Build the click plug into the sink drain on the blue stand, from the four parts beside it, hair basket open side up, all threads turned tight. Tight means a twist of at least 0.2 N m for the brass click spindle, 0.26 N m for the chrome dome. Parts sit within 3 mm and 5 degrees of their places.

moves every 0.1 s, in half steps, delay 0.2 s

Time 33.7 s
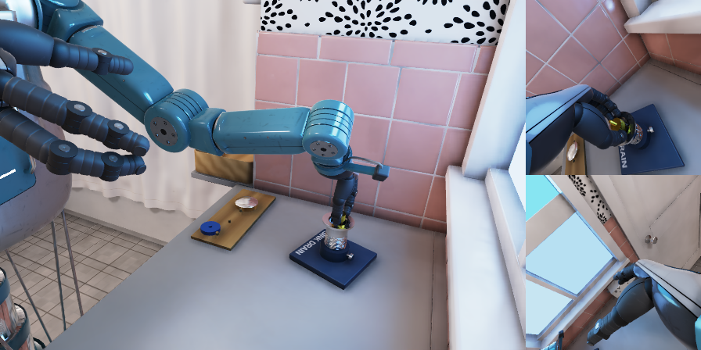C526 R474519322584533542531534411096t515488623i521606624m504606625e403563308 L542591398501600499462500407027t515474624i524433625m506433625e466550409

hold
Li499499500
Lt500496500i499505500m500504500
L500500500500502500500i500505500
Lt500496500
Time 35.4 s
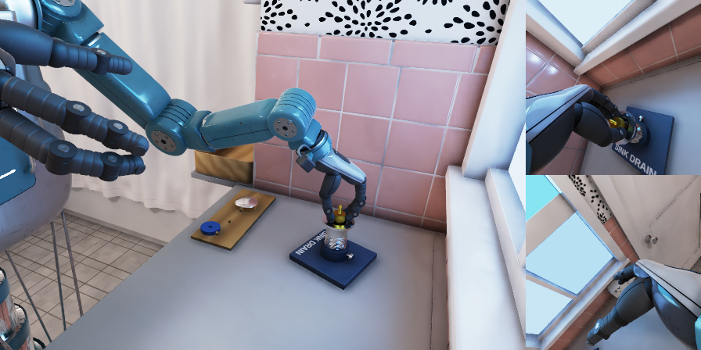C526 R474519322584533543531534412096t515488623i521606624m504606625e403563308 L542591398499600501401500489018t516470624i524438625m506437624e459561432

L501500501499614501500
L503500503499614501500
L503500503497612500500
L501498501497596500500
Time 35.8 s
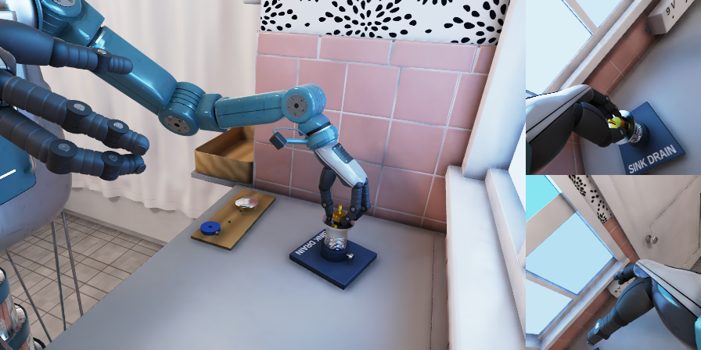C526 R474519322584533543531534411096t515488623i521606624m504606625e403563308 L542591398499600501425499566017t516470624i524437625m506437624e461555446

L503498500499556499500
L503498500499522499500t498488496i499507498
hold
hold
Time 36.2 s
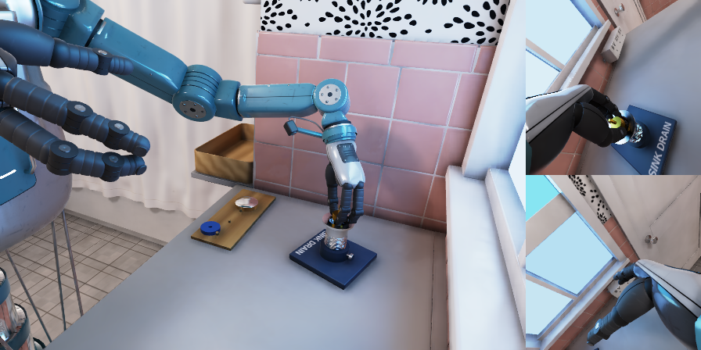C526 R474520322584533543531534411096t515488623i521606624m504606625e403563308 L542591399500600500471500596018t517470624i524437625m506437624e470545442

L503498500500496500500t498489497i499506498
L503498500500488500500t499495499i499503499m500502499
L503498500500452500500t501500500i500499500m500499500
L503500500500414500500t500501500
